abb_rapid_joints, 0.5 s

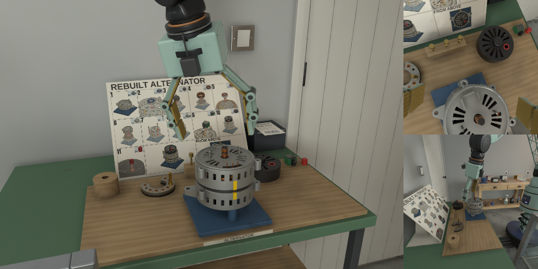R joints -23 48 76 -21 56 64, 930 280 202, 14 -26 -96, -49 -86 16, 155. Torso joints 147. Camera 245 492 470, 90 -23 -36, -26 -97 -2
MoveAbsJ [-23.3,48.4,76.0,-20.7,55.9,63.6], vmax, fine, tool0;
g_MoveTo 155.5;
Set_torso [147.4];

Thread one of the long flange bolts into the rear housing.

MoveAbsJ [-20.1,55.2,61.3,-11.2,62.5,17.6], vmax, fine, tool0;
